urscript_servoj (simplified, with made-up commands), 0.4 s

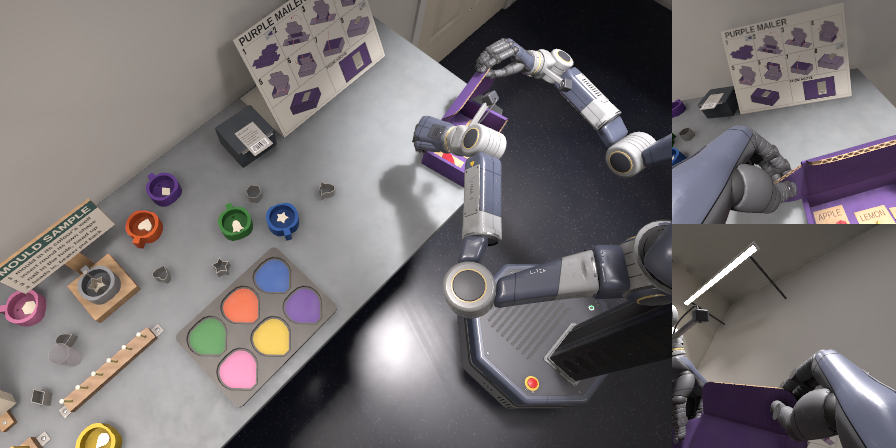R joints 5 29 7 65 110 -70 -77, 598 -75 222, 35 91 -22, 35 9 93, 0, tips 19 45 122, 19 59 126, 4 50 125, -12 46 121, -27 49 109. L joints 43 74 -86 96 45 -63 82, 586 116 161, 12 -39 -91, -96 -28 -1, 0, tips 15 -41 125, 20 -54 125, 4 -54 125, -13 -53 122, -28 -51 110. Torso joints 574. Base. Camera 279 775 1183, 28 -29 -92, -71 -70 1
right: servoj([0.0937, 0.5004, 0.1192, 1.1306, 1.9163, -1.2208, -1.3478])
right: rq_move(255)
right: set_thumb([0.019, 0.045, 0.122])
right: set_index([0.019, 0.059, 0.126])
right: set_middle([0.004, 0.050, 0.125])
right: set_ring([-0.012, 0.046, 0.121])
right: set_little([-0.027, 0.049, 0.109])
left: servoj([0.7560, 1.2906, -1.5018, 1.6765, 0.7786, -1.0956, 1.4311])
left: rq_move(255)
left: set_thumb([0.015, -0.041, 0.125])
left: set_index([0.020, -0.054, 0.125])
left: set_middle([0.004, -0.054, 0.125])
left: set_ring([-0.013, -0.053, 0.122])
left: set_little([-0.028, -0.051, 0.110])
set_torso([0.574])
set_base([0.000, 0.000, 0.0000])

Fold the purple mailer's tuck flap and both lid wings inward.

right: servoj([0.0560, 0.5812, 0.1901, 0.8334, 2.0922, -1.4680, -1.7732])
right: set_thumb([0.010, 0.054, 0.118])
right: set_index([0.019, 0.037, 0.118])
right: set_middle([0.005, 0.046, 0.123])
right: set_ring([-0.012, 0.045, 0.121])
right: set_little([-0.027, 0.050, 0.109])
left: servoj([0.7551, 1.2926, -1.4993, 1.6741, 0.7824, -1.0993, 1.4308])
left: set_thumb([0.017, -0.064, 0.115])
left: set_index([0.020, -0.044, 0.121])
left: set_middle([0.004, -0.046, 0.122])
left: set_ring([-0.012, -0.050, 0.120])
left: set_little([-0.028, -0.051, 0.109])
set_base([0.000, 0.000, -0.0001])
